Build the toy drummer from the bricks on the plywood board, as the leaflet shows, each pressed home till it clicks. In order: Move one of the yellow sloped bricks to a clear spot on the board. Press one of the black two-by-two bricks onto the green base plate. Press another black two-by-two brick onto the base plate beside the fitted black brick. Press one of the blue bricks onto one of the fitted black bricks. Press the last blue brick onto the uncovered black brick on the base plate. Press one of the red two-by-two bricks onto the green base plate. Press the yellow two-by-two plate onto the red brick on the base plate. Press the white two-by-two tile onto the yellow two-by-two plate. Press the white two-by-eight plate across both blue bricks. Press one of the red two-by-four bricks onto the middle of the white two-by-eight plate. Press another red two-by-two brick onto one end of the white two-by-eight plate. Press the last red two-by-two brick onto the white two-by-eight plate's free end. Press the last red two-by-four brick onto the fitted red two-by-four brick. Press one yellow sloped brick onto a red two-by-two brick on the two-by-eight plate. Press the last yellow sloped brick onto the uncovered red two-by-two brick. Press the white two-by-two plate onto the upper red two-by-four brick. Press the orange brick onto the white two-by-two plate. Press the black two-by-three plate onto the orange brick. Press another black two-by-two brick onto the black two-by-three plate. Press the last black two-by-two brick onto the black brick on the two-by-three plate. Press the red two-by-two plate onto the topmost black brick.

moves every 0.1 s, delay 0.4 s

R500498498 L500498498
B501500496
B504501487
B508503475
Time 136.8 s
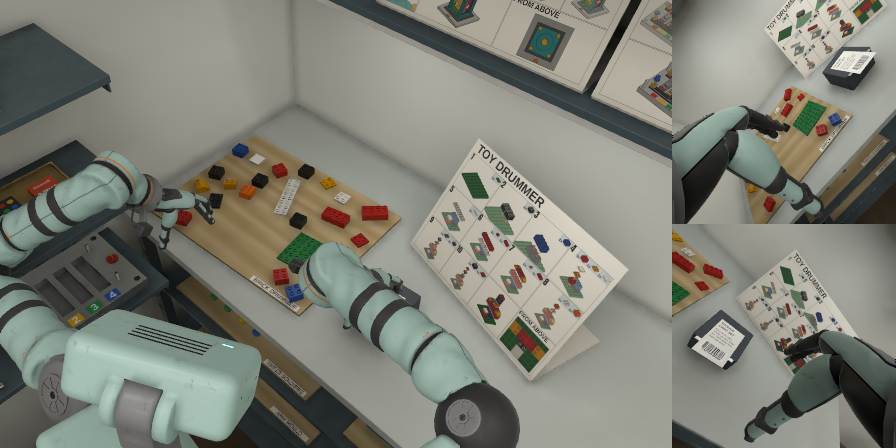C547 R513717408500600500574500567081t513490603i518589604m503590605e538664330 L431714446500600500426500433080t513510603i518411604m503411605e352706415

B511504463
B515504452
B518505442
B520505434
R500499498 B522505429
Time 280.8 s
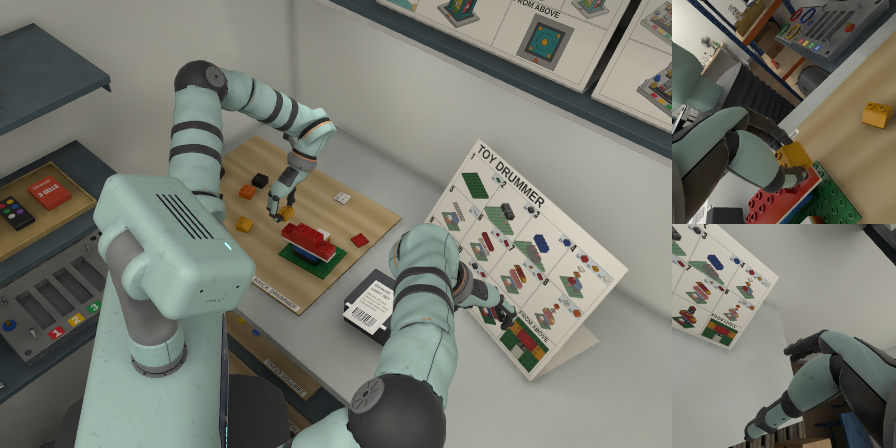C547 R551703391500600500599500511081t513490603i518589604m503590605e513639317 L470754498500600501560499580026t513480604i517442605m504442605e437664488

hold
hold
hold
L501500500
L503502500500501500500
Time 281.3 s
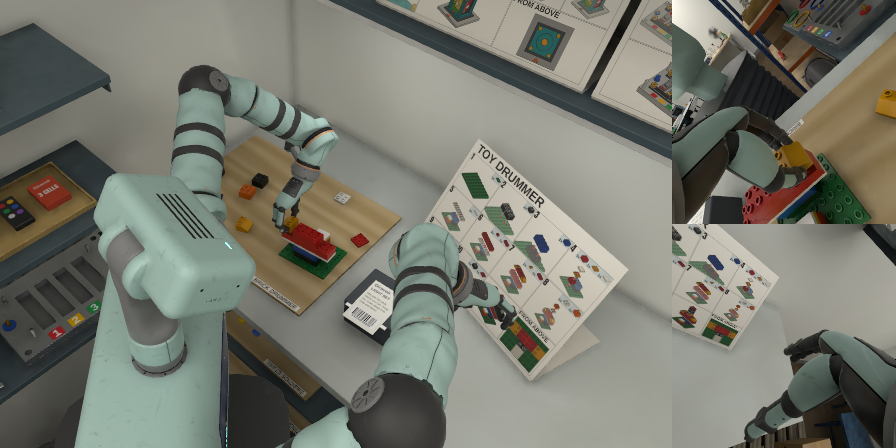C547 R551703392500600500599500511081t513490603i518589604m503590605e513639317 L471759496500600500556500583026t513480604i517442605m504441605e438668489

L502503499
L500503499
L499503499
L499504499
L499504499
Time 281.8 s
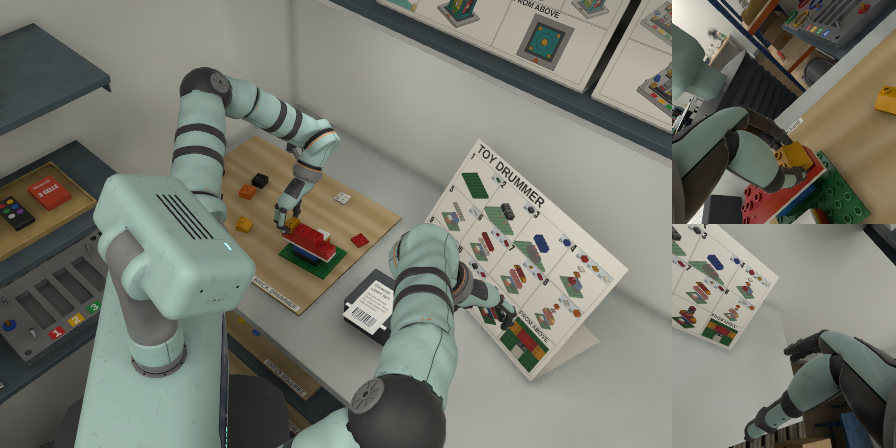C547 R551703392500600500599500511081t513490603i518589604m503590605e513639317 L472760496500600500557500582026t513480604i517442605m504441605e438669489

hold
hold
L499504499
L499506499
hold
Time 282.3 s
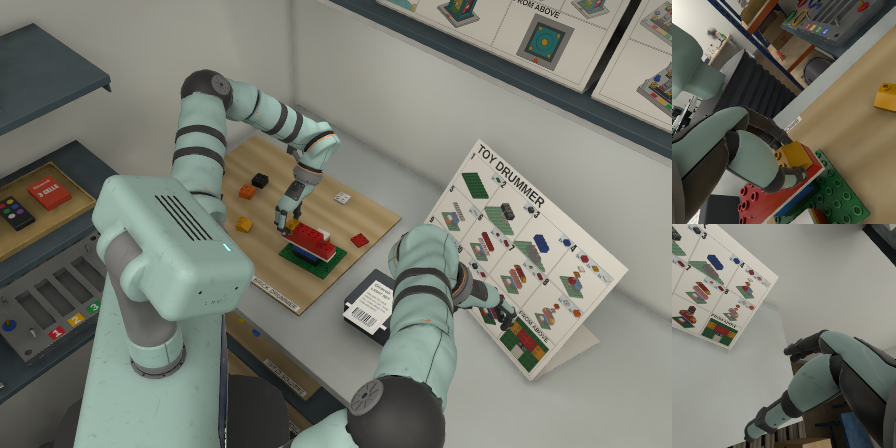C547 R551703391500600500599500511081t513490603i518589604m503590605e513639317 L472761496500600500557500582026t513480604i517442605m504442605e439671490

hold
hold
L499501500
L499498499t501483495i500511497m500506498
L499498499t500494499i500504499m500502499
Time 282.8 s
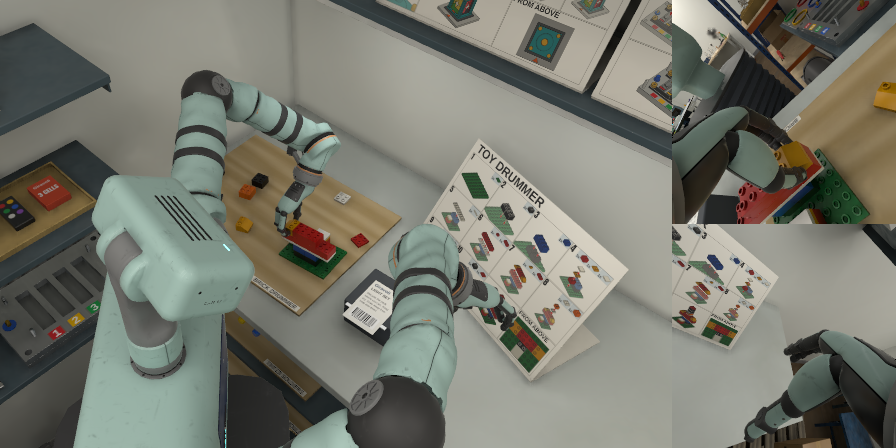C547 R551703391500600500599500511081t513490603i518589604m503590605e513639318 L472762496500600500557500582026t513481604i517442605m504442605e439671490

L499498499t500501500i500499500m500499500
Lt500501500i500499500m500499500
L499498499t500502500i500499500m500499500
Lt500502500i500498500m500498500
L500497499t500505500i500494500m500494500
L499496499
L499492499t500502500i500497500m500497500
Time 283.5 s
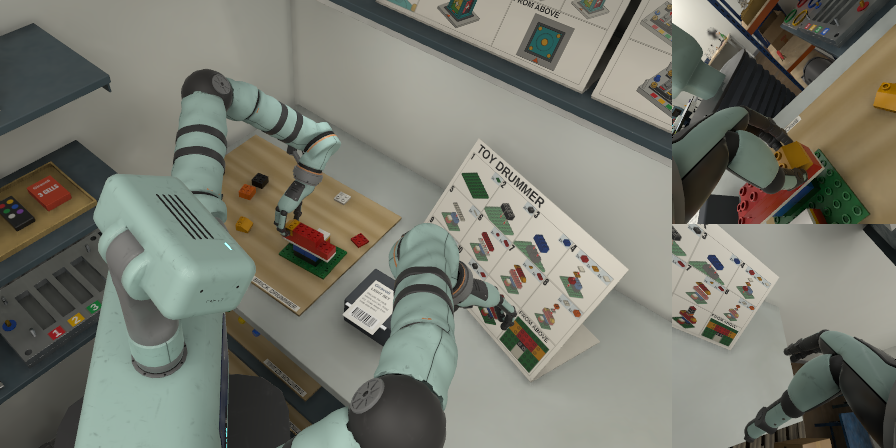C547 R551703392500600500599500511081t513490603i518589604m503590605e513639317 L472761496500600500557500582030t513483604i518440605m504440605e439670490

L497481500500499500500t500502500i500498500m500498500
L493472502500498500500
L481483509500495500500
L469501516500492500500i500499500m500499500
L464516520500490500500
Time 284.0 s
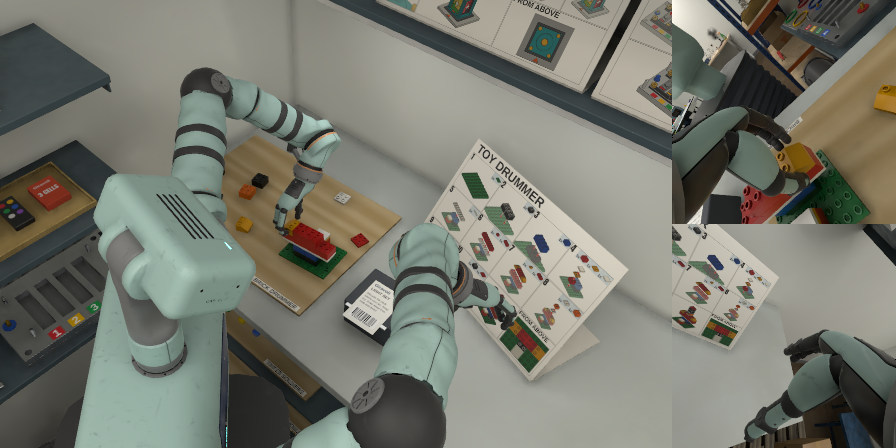C547 R551703392500600500599500511081t513490603i518589604m503590605e513639317 L472759496500600500557500582039t513487604i518435605m504435605e438669490

L464524521500490500500
L465527520500490500500
L466526519501491500500
L470522516501492500500
L475517512501494501500
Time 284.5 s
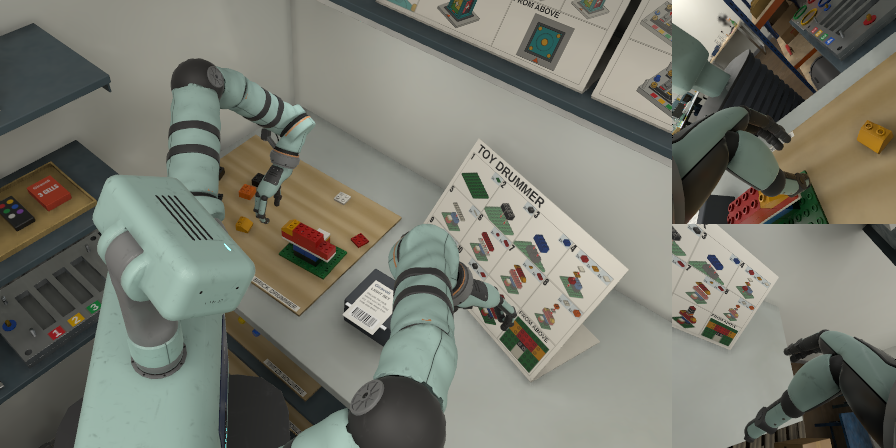C547 R551703391500600500599500511081t513490603i518589604m503590605e513639317 L459758504500600500545500589042t513488604i518434605m504433605e436663487

L486509506501497501500
L495501501501499500500
hold
L500498498
L500500498500500500500
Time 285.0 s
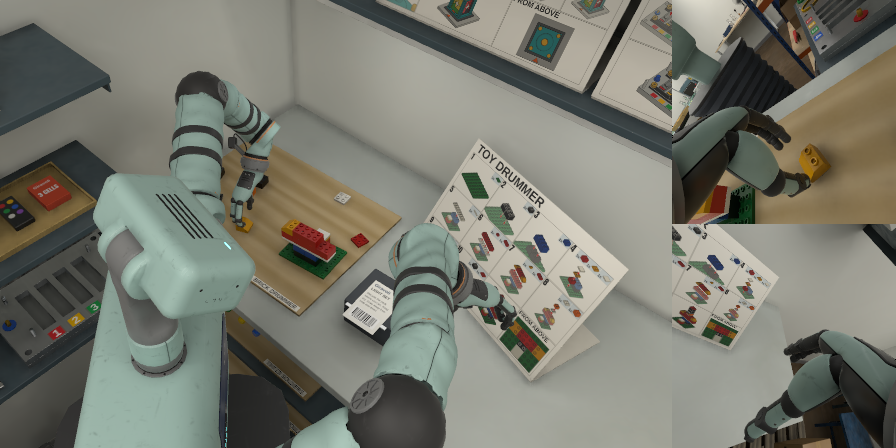C547 R551703392500600500599500511081t513490603i518589604m503590605e513639317 L443771513500600500532500595042t513488604i518433605m504433605e436672490

L499507498
L499514498t500497500i500503500m500502500
L499515499t500495500i500505500m500505500
L499512499t500495500
L499506498t500496500i500505500m500505500
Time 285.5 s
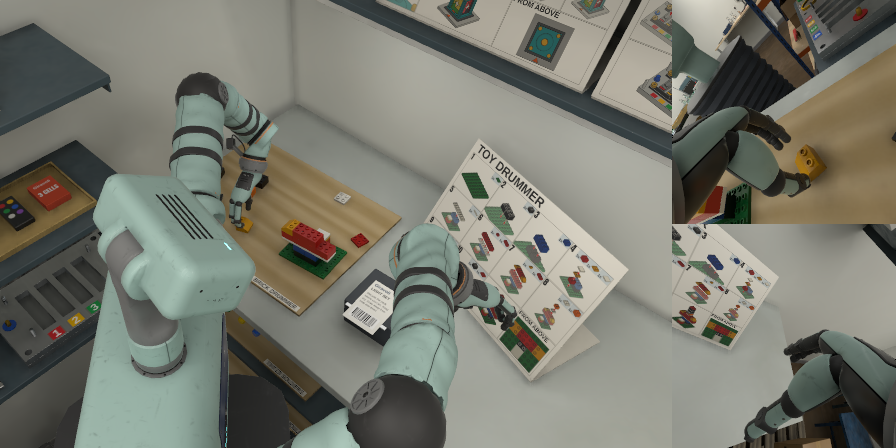C547 R551703391500600500599500511081t513490603i518589604m503590605e513639317 L443772513500600500531500595042t513488604i518433605m504433605e436672490

Lt500496500i500505500m500505500
Li500505500
Lt500499500i500505500m500505500
Lt500497500i500502500m500501500
Lt501487497i500507498m500503499
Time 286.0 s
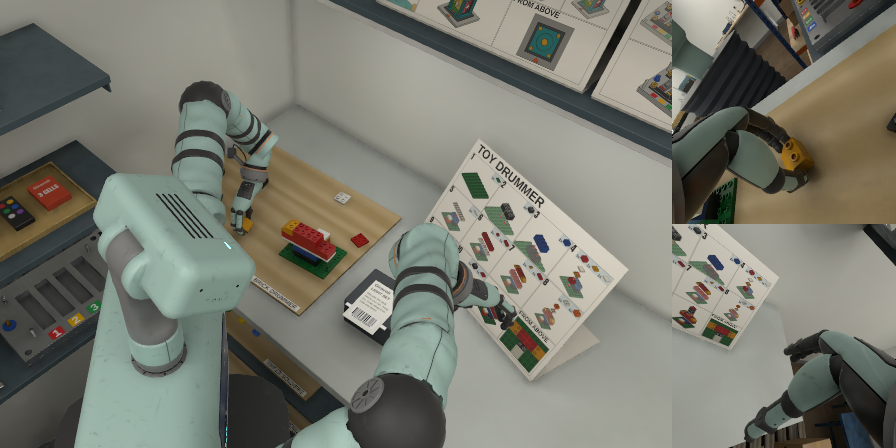C547 R551703392500600500599500511081t513490603i518589604m503590605e513639317 L443778513500600500531500595031t513483604i518439605m504439605e436678492

L499496499t502478494i499512496m500505498
L500484499t502476493i499514496m500506498
L501469498t502477493i499515495m500508497
L505458494500501500500
L510453491500502500500i500516495
L517455487499503500500
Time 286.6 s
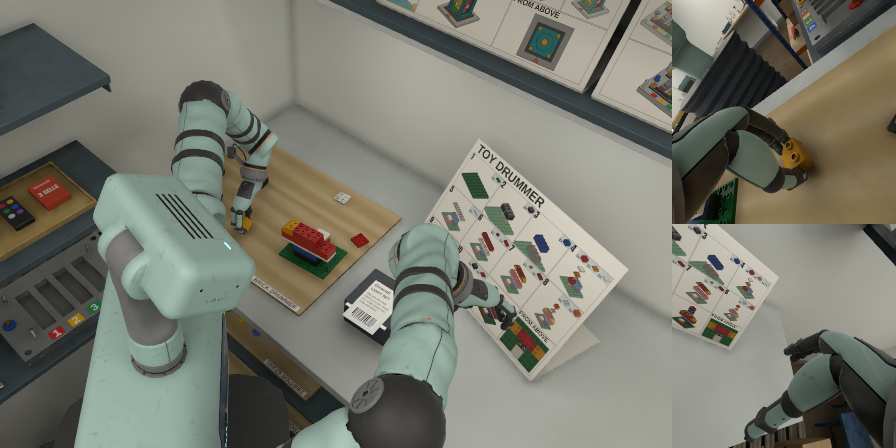C547 R551703392500600500599500511081t513490603i518589604m503590605e513639317 L443777513500600500531500595026t513481604i518442605m503441605e436678492

L524459483499504500500
L530466480499505500500e496484491
L535473477499505500500
L539481474499505500500
L540486472499506500500
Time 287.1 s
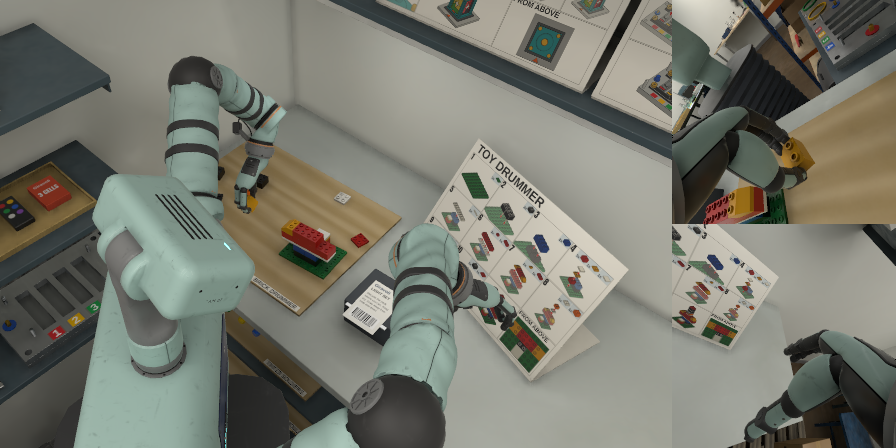C547 R551703391500600500599500511081t513490603i518589604m503590605e513639317 L449755509500600501535499594026t513481604i518443605m503442605e436661486

L541489472499507499500
L541491472500507499500
L540495472500506500500
L539501473499506499500
L533516478499505499500
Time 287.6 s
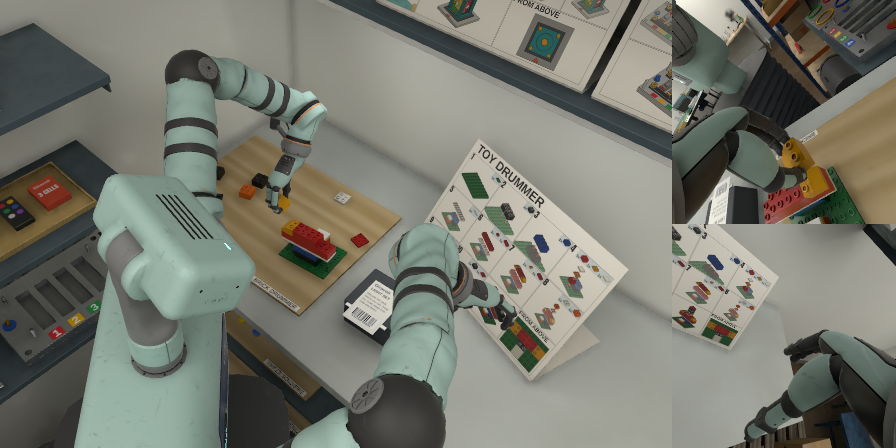C547 R551703392500600500599500511081t513490603i518589604m503590605e513639317 L470744496499600500545500589026t513481604i518443605m503442605e435656483

L524530483500503499500
L513534490500502499500
L503529496
L499516498
hold
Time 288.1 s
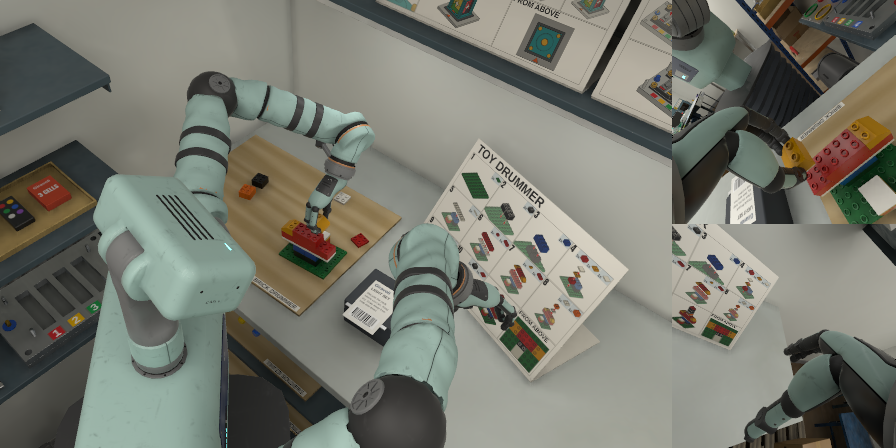C547 R551703391500600500599500511081t513490603i518589604m503590605e513639317 L491748483499600500555500584026t513481604i518443605m503442605e441672491

hold
hold
L498501500
L497503501
L497502501
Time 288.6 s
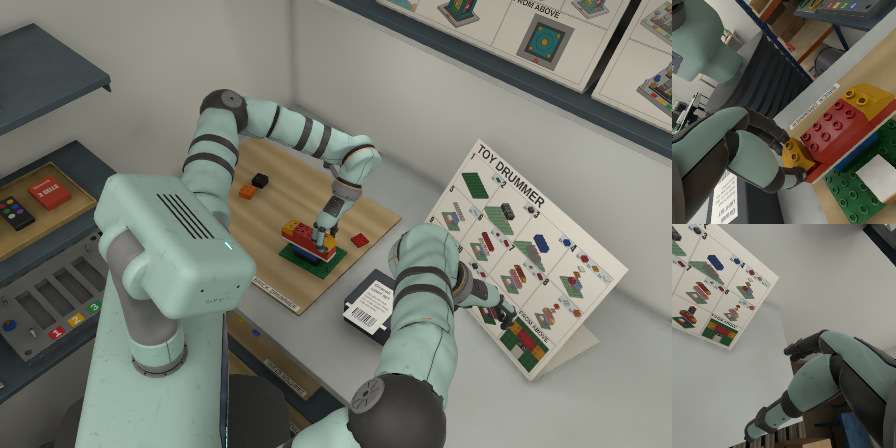C547 R551703392500600500599500511081t513490603i518589604m503590605e513639317 L493758482500600500556500583026t513481604i518443605m503442605e444683493

L498502499
L499503498
L499504499
hold
L499503499
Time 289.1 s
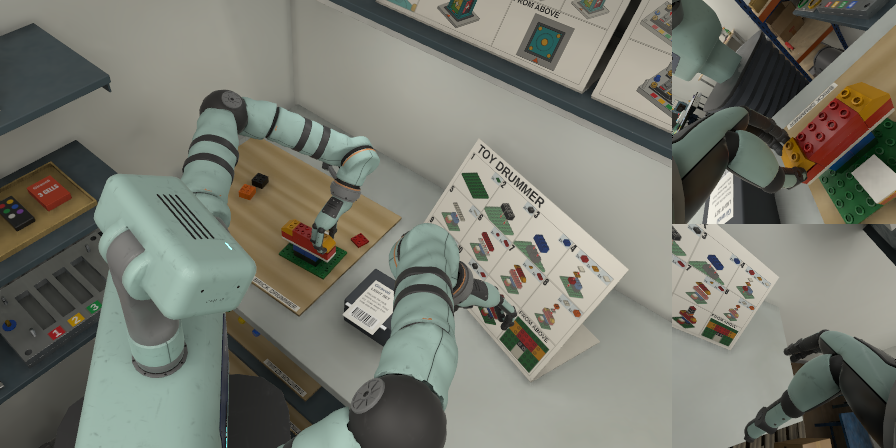C547 R551703392500600500599500511081t513490603i518589604m503590605e513639317 L493760483500600500556500583026t513481604i518443605m503442605e444683493

hold
hold
L499503499
L499505499
L499505499
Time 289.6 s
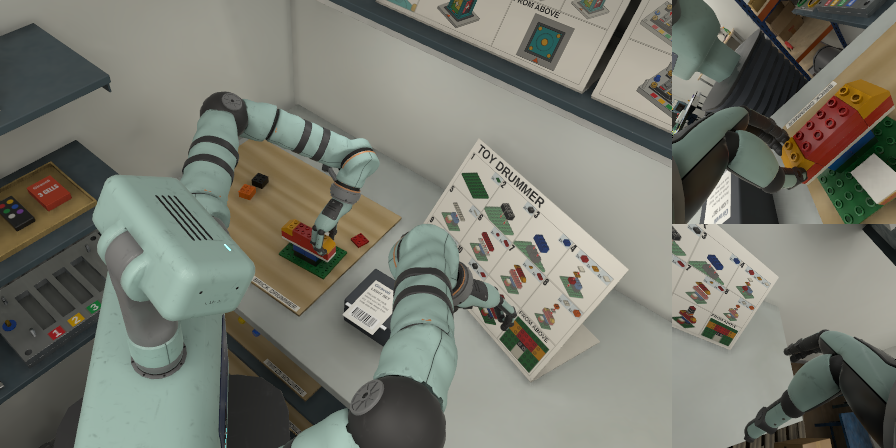C547 R551703391500600500599500511081t513490603i518589604m503590605e513639318 L493761482500600500556500583026t513481604i518443605m503442605e445685493

hold
hold
L499501499
L499498499t501482495i499511497m500505499
L499498499t500494499i500504499m500502500
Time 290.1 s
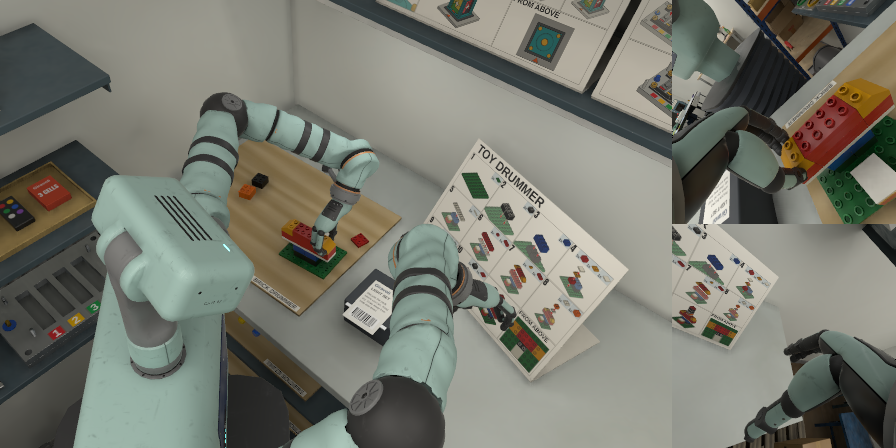C547 R551703391500600500599500511081t513490603i518589604m503590605e513639318 L493761482500600500556500583026t513481604i518443605m503442604e445685493

L499498499t500501500i500499500m500500499
Lt500502500m500499500
L499498499t500502500i500499500m500498500
Lt500502500i500498500m500498500
L499497499t500505500i500494500m500495500
L499496499t500504500i500494500m500495500
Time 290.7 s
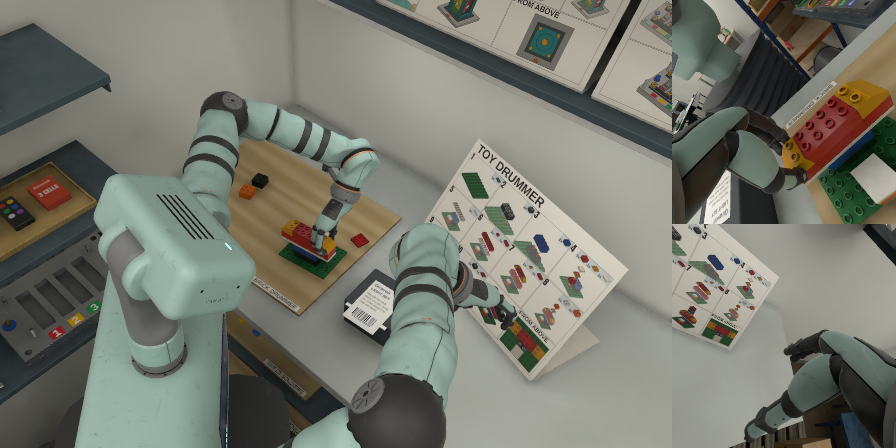C547 R551703392500600500599500511081t513490603i518589604m503590605e513639317 L493761482500600500556500583028t513482604i518442605m503441605e444684493

L499492499
L499484498t500501500
L499477498m500499500
L499483499
hold
Lt500499500
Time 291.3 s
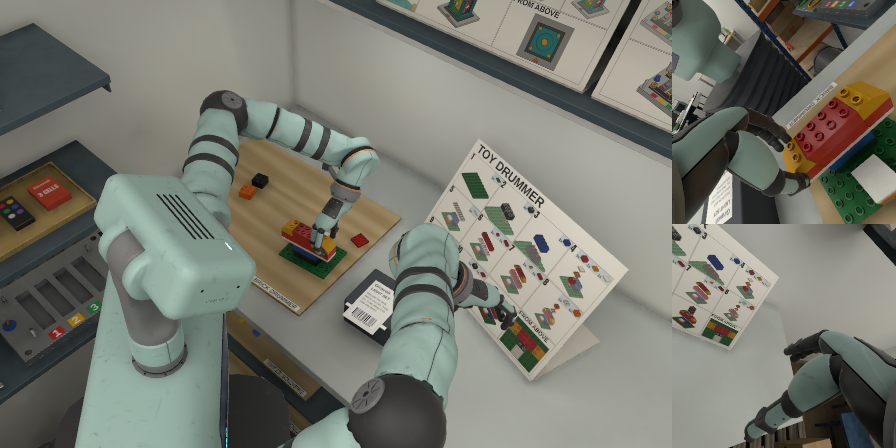C547 R551703392500600500599500511081t513490603i518589604m503590605e513639317 L493760483500600500556500583039t513487604i518435605m503435605e444683493

hold
hold
Lt500502501i499496501m500503499
Lt500510501i498489501m501517490
Lt500517500i496482500m501527474
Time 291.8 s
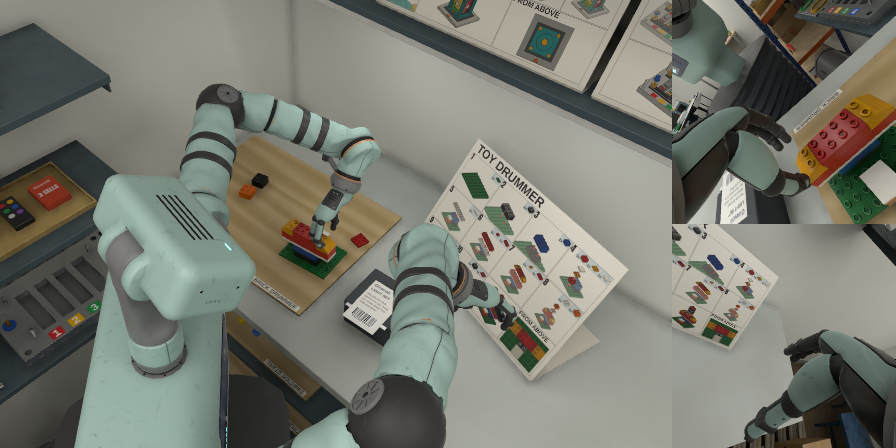C547 R551703391500600500599500511081t513490603i518589604m503590605e513639317 L493754482500600500556500583041t513488604i518434605m503435605e443680493

Lt500520498i496481498m502524465
Lt500515498m501514471
Li498494498m501504482
hold
Lm500500496
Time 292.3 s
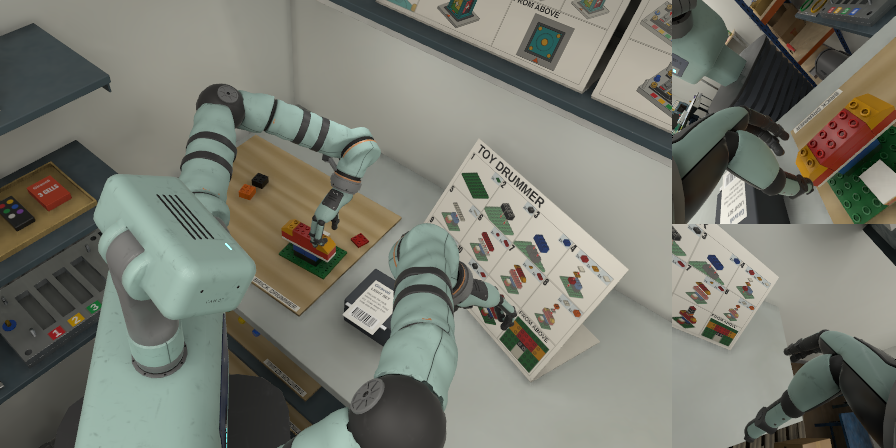C547 R551703391500600500599500511081t513490603i518589604m503590605e513639317 L493754482500600500556500583045t513495605i516424606m504450595e443680493

Lm500500498
hold
hold
hold
L499488503500504500500t500493501i500503501
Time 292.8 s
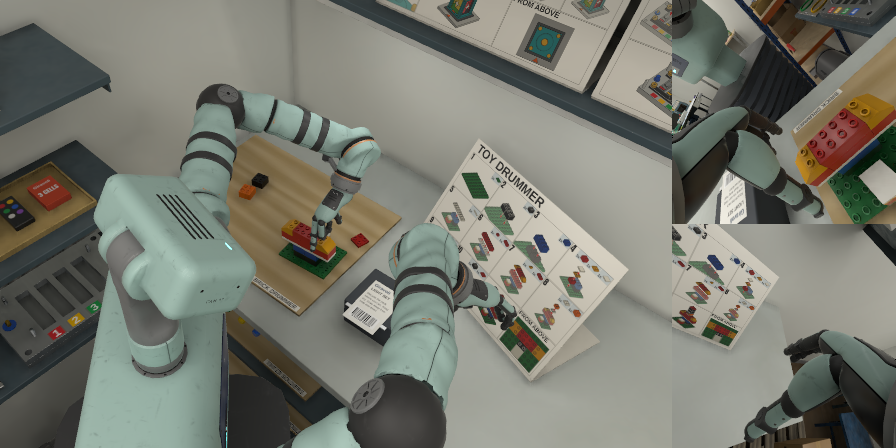C547 R551703392500600500599500511081t513490603i518589604m503590605e513639317 L493754482500600500556500583059t513510603i513413605m505464563e443680493

L500481508500508500500t500490498i500508497
L502490514501512500500t500487493i500512492
L503503519501516500500t500487488i500511489
L503510521500518500500t500489488i500510488
L503511521500519500500t500497498i500502499m500500499
L503511521501519500500t500493499i500507499m500500498
L503511521501518500500t500498498i500502498m500499500
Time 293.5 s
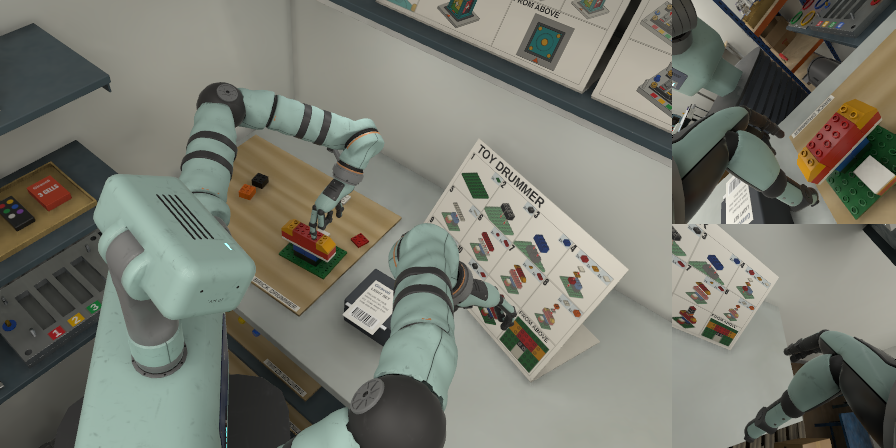C547 R551703391500600500599500511081t513490603i518589604m503590605e513639317 L493750486500600500565500576044t513500602i513423603m505464563e444680493

L503511521501518500500t500496497i501504497m500500499
L503511521501519500500t500492497i501507497m500500498
L503511521501519499500t500501499i500499499m500500501
L503511521501519499500t500502499m500500501
L503511521501519500500
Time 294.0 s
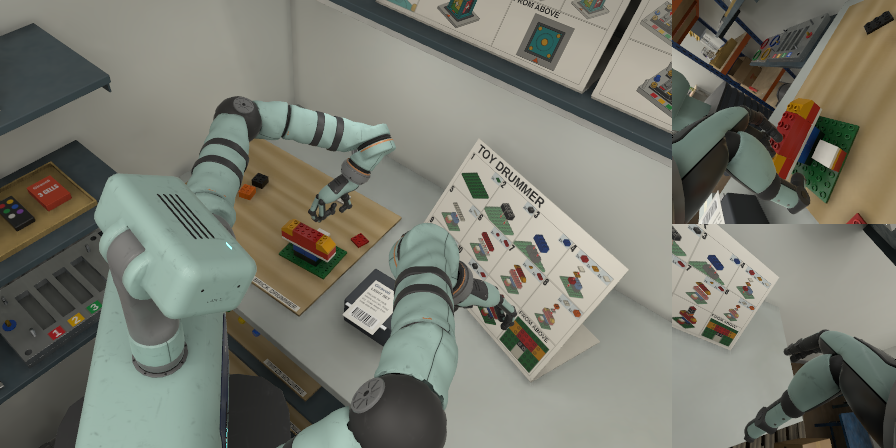C547 R551703392500600500599500511081t513490603i518589604m503590605e513639317 L495756499500600499586501550027t513488594i513433594m505464562e451688493

L504510521501519500500
L504510521501519499500
L503511521501518499500
L502511521501518500500
L503511521501519500500
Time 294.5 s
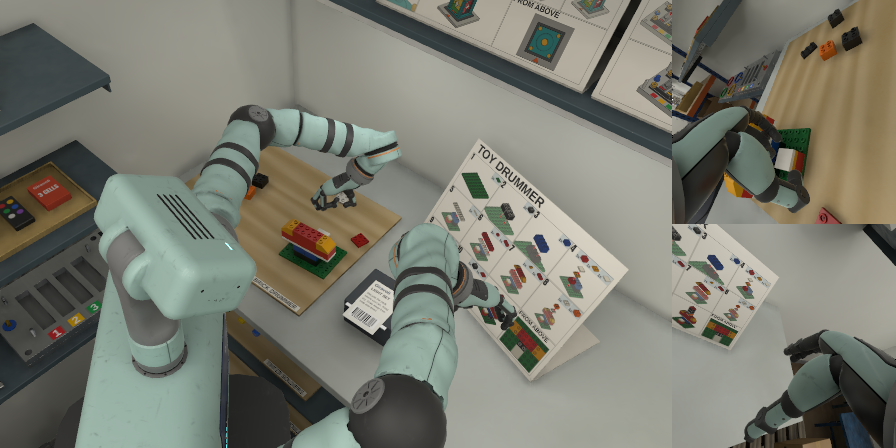C547 R551703392500600500599500511081t513490603i518589604m503590605e513639317 L497763511500600499598501518027t513488591i513433592m505463562e457692493

L503511522501519499500
L503511522501519499500
L503510521501519499500
L504510521501519499500
L503511521501518499500
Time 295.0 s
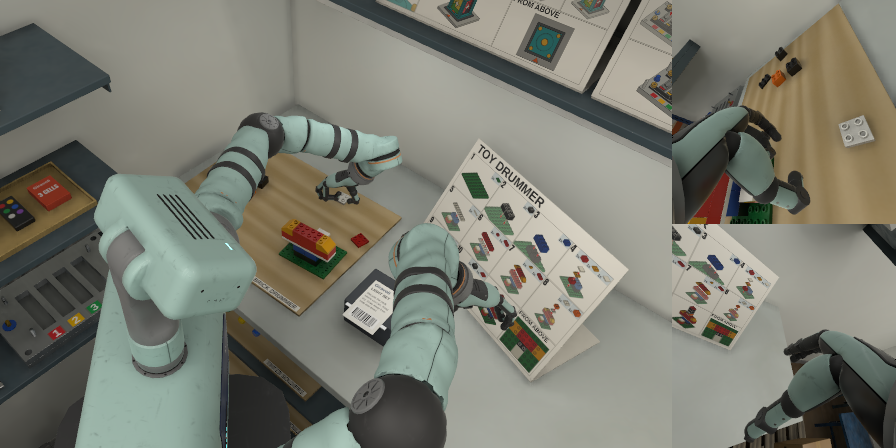C547 R551703392500600500599500511081t513490603i518589604m503590605e513639317 L499770523499600499599501483028t513488591i513433592m505463562e461696492

L502510519501517499500
L501505511501511499500
hold
hold
L499498499501500500500
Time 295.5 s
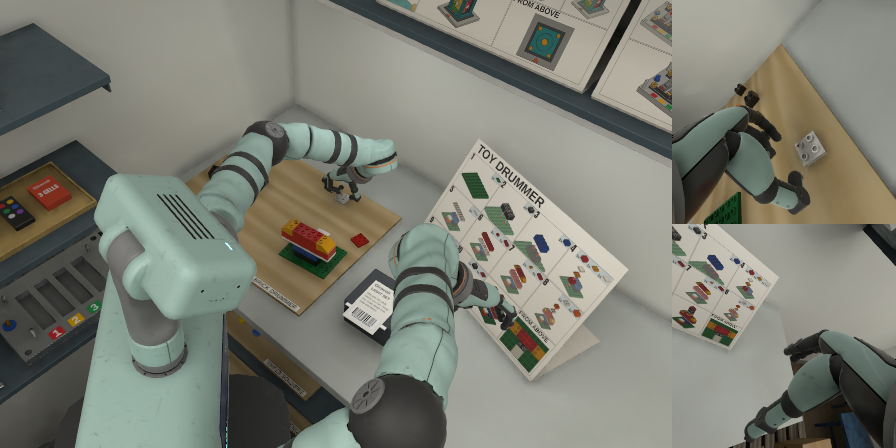C547 R551703392500600500599500511081t513490603i518589604m503590605e513639317 L501776535499600499587500451028t513488591i513433592m505463562e463700491

hold
L499500499
L500505499
L500509499t500498500i500503500
L499509499t500495500i500505500
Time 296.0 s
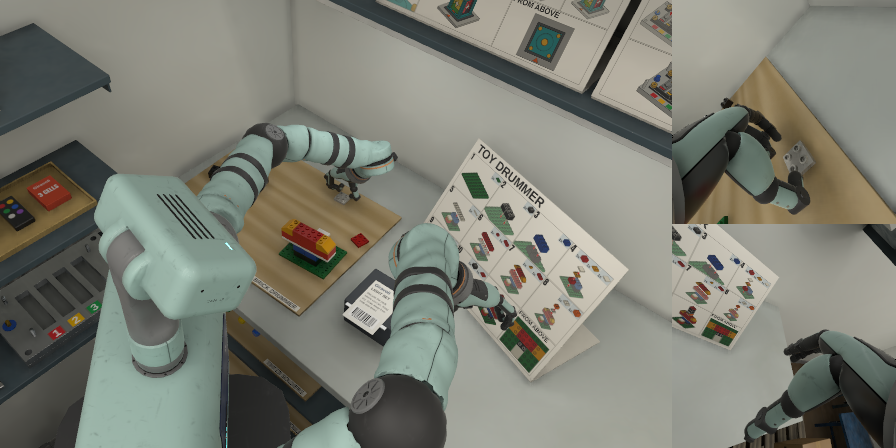C547 R551703392500600500599500511081t513490603i518589604m503590605e513639317 L501778539500600500582500443028t513488591i513433592m505463562e462701491

L499507499
Li501505500
Lt501498500i501505500
Li501505500
Lt500504500i501505500
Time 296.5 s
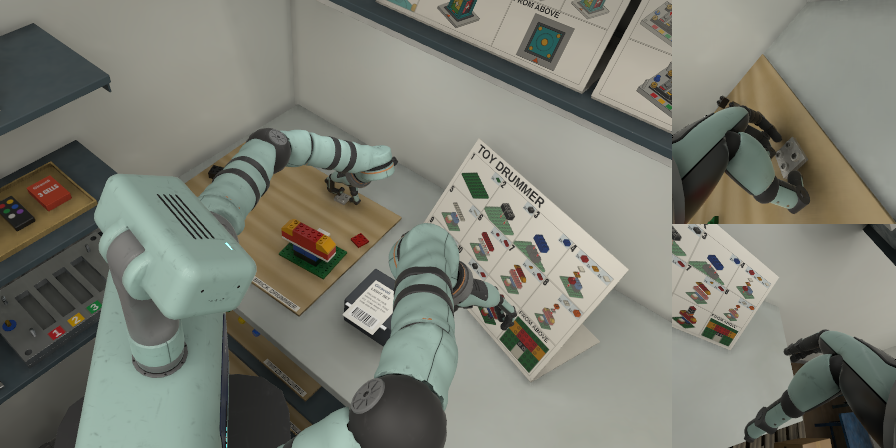C547 R551703392500600500599500511081t513490603i518589604m503590605e513639317 L502782539500600500582500443025t513487591i513435592m505463562e464704491

Lt500502500i500501500
Lt500499499i500502499
Lt500494499i500504498m500500497
Lt501493499i501506498
Lt500494499
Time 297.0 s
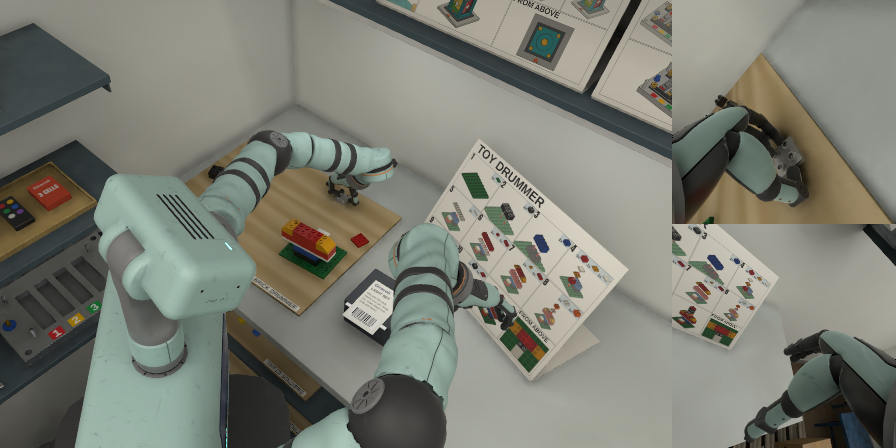C547 R551703392500600500599500511081t513490603i518589604m503590605e513639317 L502783539500600500582500443019t514484591i514441592m505463562e464705490

Lt500494499i501506498m500500497
L498497499i501507498
L498490497500498500500m500500497
L497482493500495500500m500500497
L494481487500489500500
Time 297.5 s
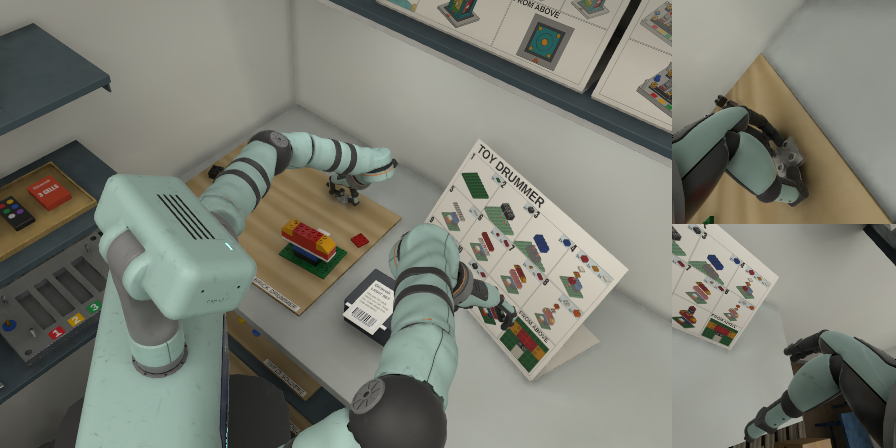C547 R551703391500600500599500511081t513490603i518589604m503590605e513639317 L502783539500600500582500443017t514483591i515443591m505463559e464705490

L492483482500484500500
L492485480500482500500m500500498
L491486480500482500500
L491486479499482500500
L491486480499482500500m500499499
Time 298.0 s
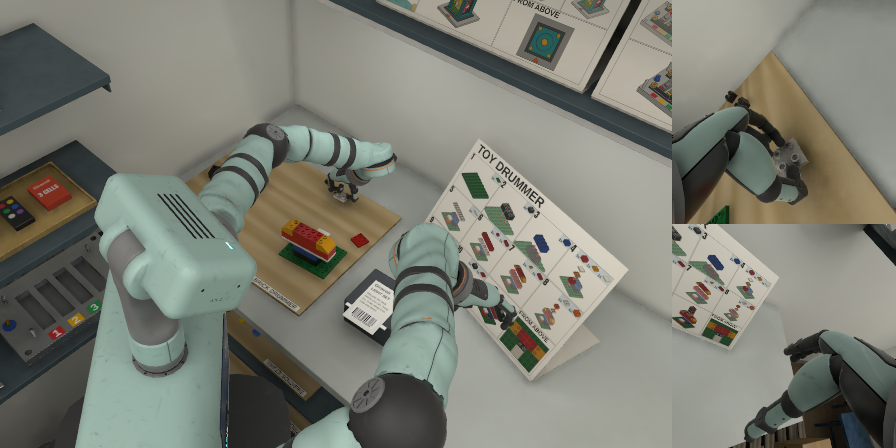C547 R551703392500600500599500511081t513490603i518589604m503590605e513639317 L501778536500600500587500450016t514482591i514443592m505463555e462700491

L491486480499482500500
L491486479499481501500
L491486479499481501500
L491486480500482500500
L491486480500482500500
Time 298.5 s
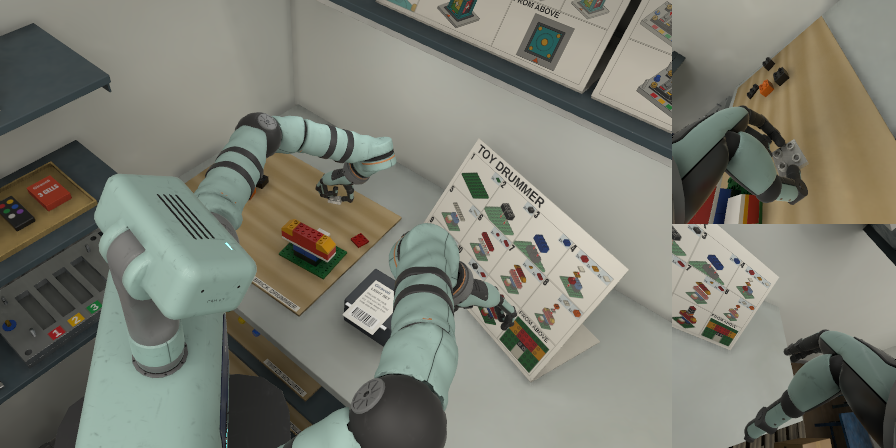C547 R551703392500600500599500511081t513490603i518589604m503590605e513639317 L497771525500600501598500481016t514482591i514443592m505463553e459695492

L491486479499481500500
L491486479499481500500
L491486480499482500500
L491486480499482500500
L491486479499481500500
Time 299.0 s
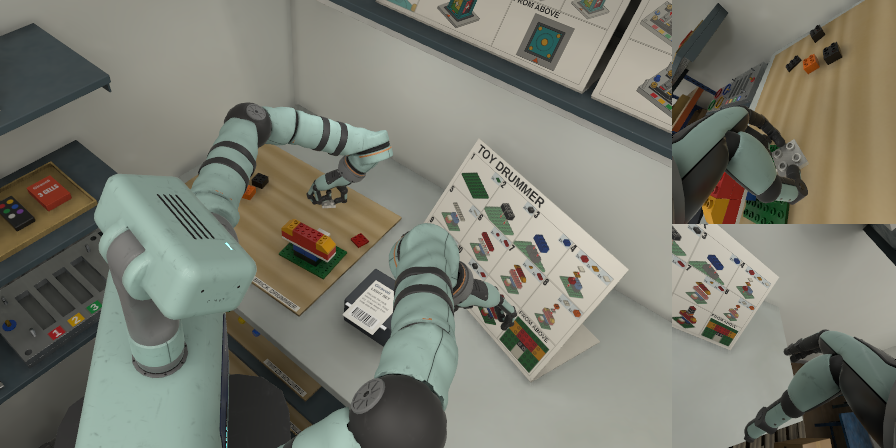C547 R551703392500600500599500511081t513490603i518589604m503590605e513639317 L492764515500600501599500515016t514482591i514443592m505462553e454690493

L491486479499481500500
L492486479500482500500
L491486480500482500500
L491487480499481500500
L491489480499481500500
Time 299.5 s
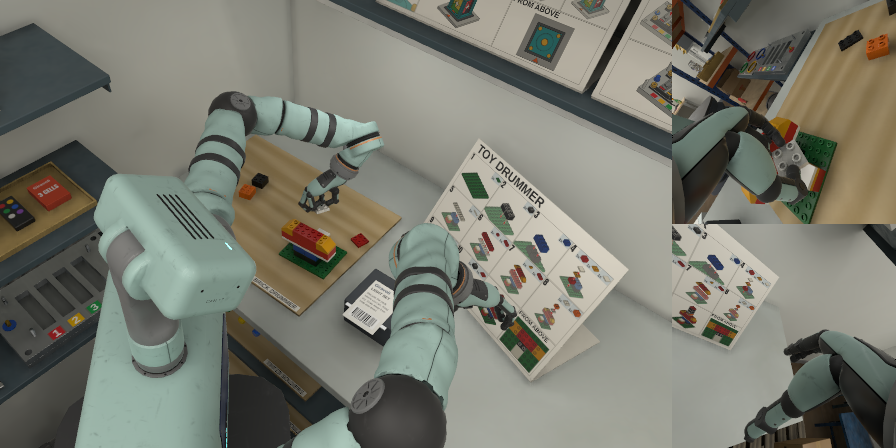C547 R551703392500600500599500511081t513490603i518589604m503590605e513639317 L488757504500600501588500548016t514482591i514443592m505462553e448683493

L492493480499482500500
L493506484499486500500
L495517489499491500500
L497513494499495500500
hold
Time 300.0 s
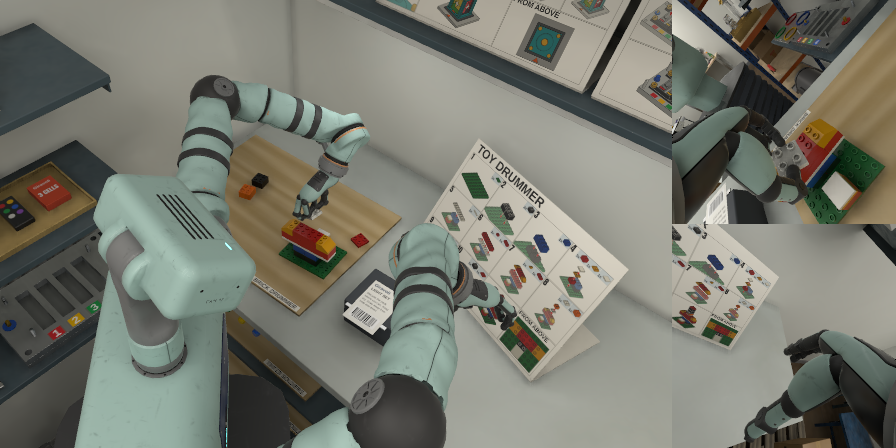C547 R551703392500600500599500511081t513490603i518589604m503590605e513639317 L484751494500600501566499575016t514482591i514443592m505462553e441673491

hold
hold
hold
hold
L499500500
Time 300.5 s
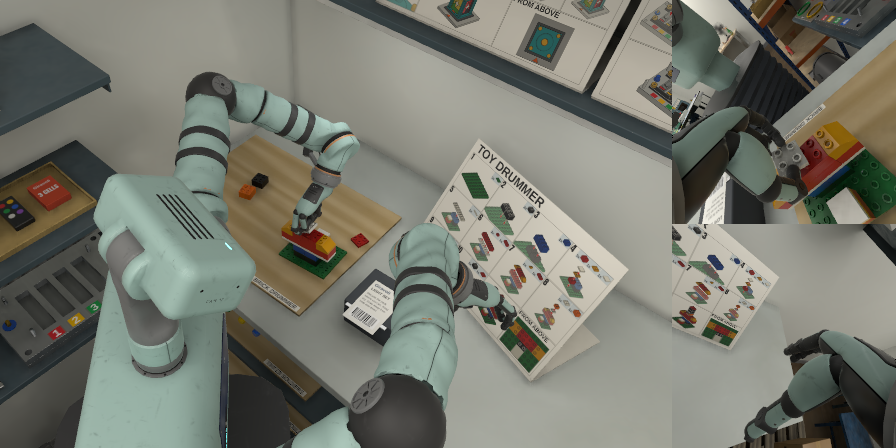C547 R551703392500600499599500511081t513490603i518589604m503590605e513639317 L482756489499600500554501584016t514482592i514443592m505462553e440672491

L500502500501501499500
L500502499
L499502499
L498503499
L499503498
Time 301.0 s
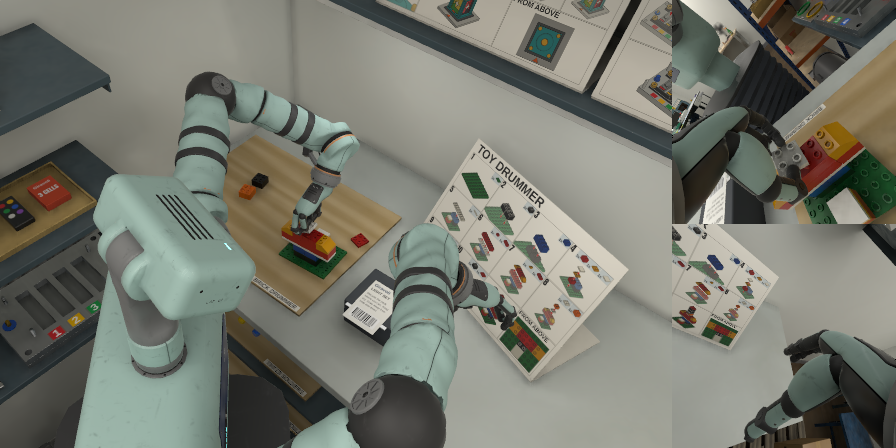C547 R551703391500600500599500511081t513490603i518589604m503590605e513639317 L482756489500600500554501584016t514482592i514443592m505462553e440672491

L499502498
L499501499
L499501499
L499502499
hold
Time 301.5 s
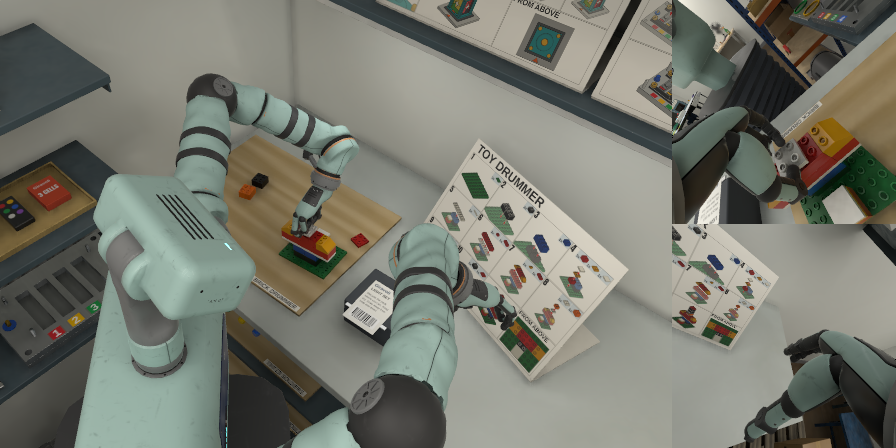C547 R551703392500600500599500511081t513490603i518589604m503590605e513639317 L482758489500600500555500584016t514482591i514443592m505462553e440673491

hold
hold
L499500499t500497499i501503499
L499498499t500500501i500501500
Lt500501500i500499500
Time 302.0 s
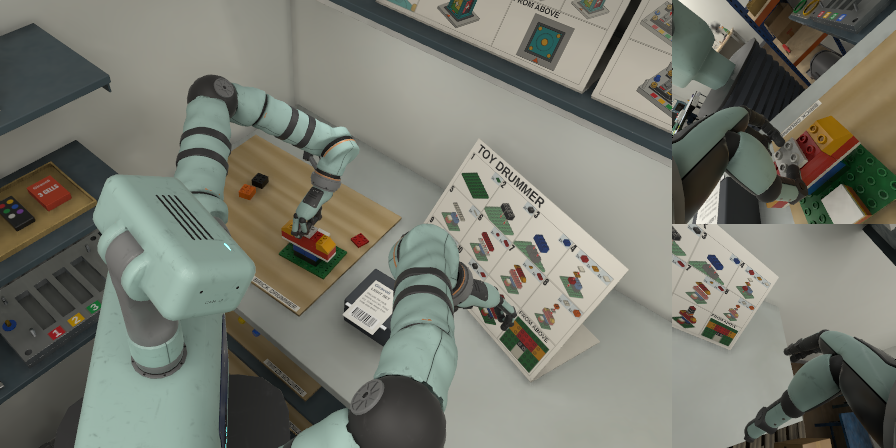C547 R551703391500600500599500511081t513490603i518589604m503590605e513639317 L483759489500600500555499584017t514482591i514443592m505462553e441674491

Lt500502500i500498500
L499498499t500503500i500497500
L499497499t499504500i499496500
L500494499500502500500t499505500i499493500m500501504
L500492500500504500500t500497499i500504500m500501510
L500492500t501494499m500501509
L499494499t501491499i500505500
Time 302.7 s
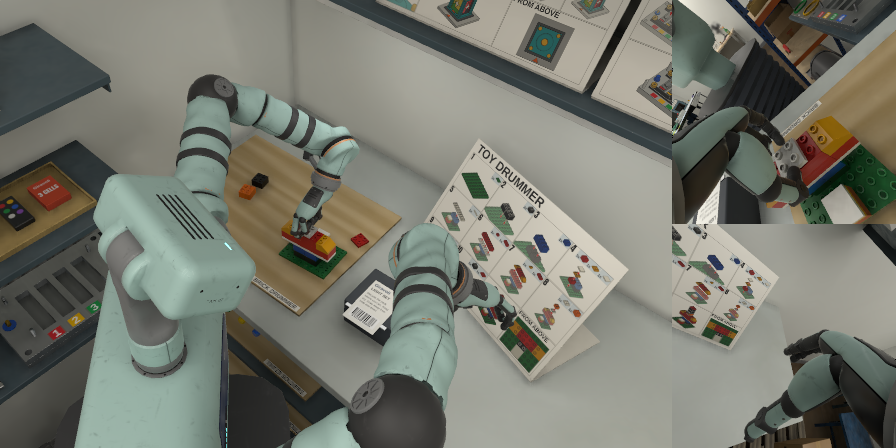C547 R551703392500600500599500511081t513490603i518589604m503590605e513639317 L483759489500600500555500584020t514484592i515440592m505462553e441674491

Lt500496500i500505500
Lt500498500i500503500
Lt500499500
L499501499t500498500
L499504499
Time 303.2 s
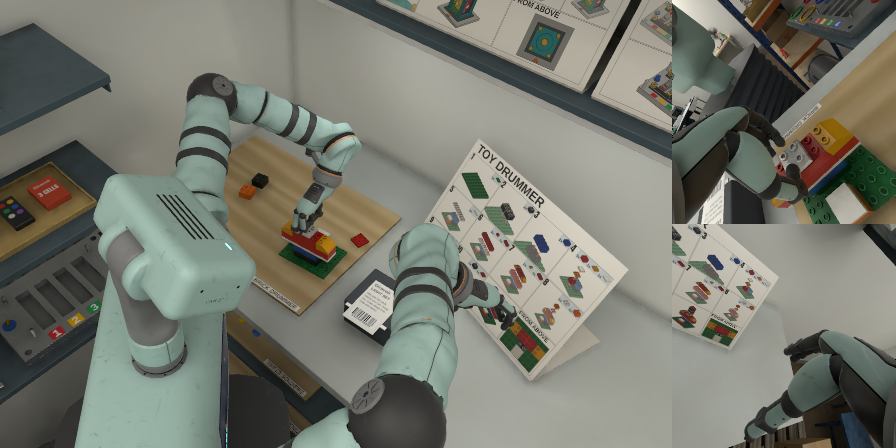C547 R551703392500600500599500511081t513490603i518589604m503590605e513639317 L483756489500600500558500582014t514480591i514443592m505464562e440673491

L499506498t500499499i500503499m500500499
L499506499t500499500i500500499m500499500
L499504499t500498500m500500501
L499505500i500499501m500500501
L499507500t500499500i500501501
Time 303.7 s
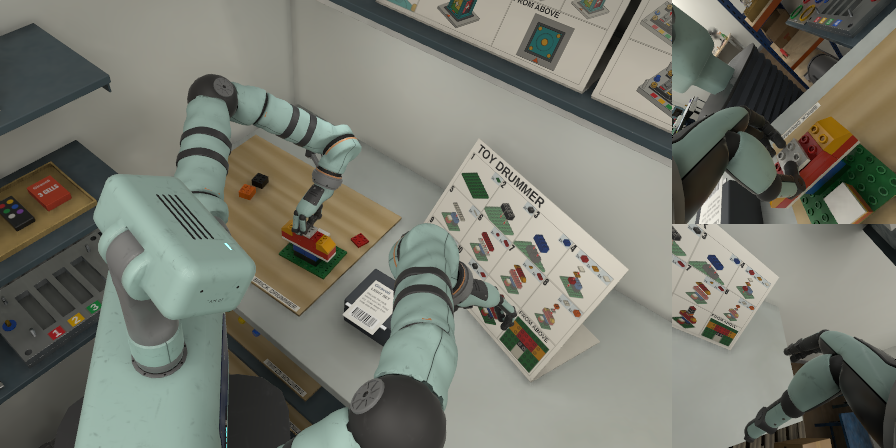C547 R551703392500600500599500511081t513490603i518589604m503590605e513639317 L483758489500600500558500582010t514478591i514445592m505464562e441674491

Lt501497499i501504499m500500498
Lt501495499i501506499m500500497
L499505500
Lm500500497
L499503500t500497500i500504500
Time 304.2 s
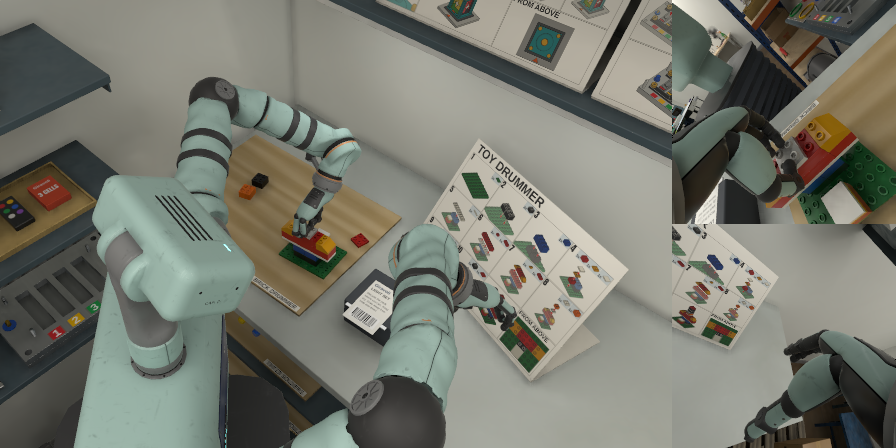C547 R551703391500600500599500511081t513490603i518589604m503590605e513639318 L483760489500600500557500582008t514476590i515446590m505464563e441675492

L499498500t500499500i500501500m500500501
L498492500t500501500i500499500
L498487500t500502500
L499484498t500503500i500497500
L499482497t499507501i499492501m500500501
L499482498t499508502i499492501
L499488499t500506501m500500502
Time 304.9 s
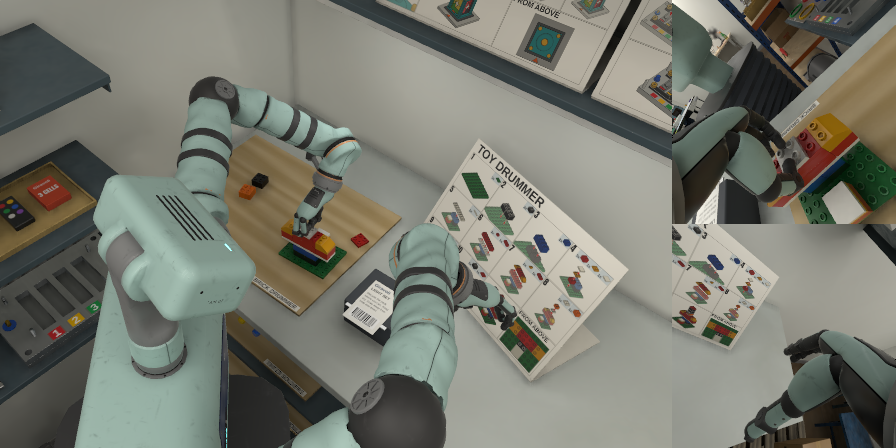C547 R551703392500600499599500511081t513490603i518589604m503590605e513639318 L483759489500600500558500582007t514475590i515447590m505464560e441675491

Lt500503500
Li499498500
hold
Li500499501
Lt500502503i500497505m500500503
